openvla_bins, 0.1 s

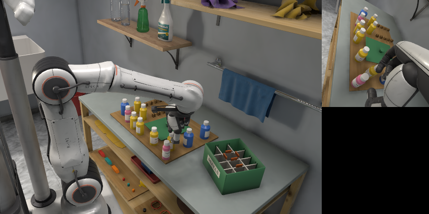R 46 123 1106, -3 87 49, -13 -49 86, 28, tips 22 30 159, 24 97 156, 9 62 106, -14 57 94, -30 55 84. Base. Camera 787, 4 -87 -50

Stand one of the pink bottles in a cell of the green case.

126 128 129 128 128 128 43 128 128 128 128 128 128 128 128 128 128 128 128 128 128 128 128 128 128
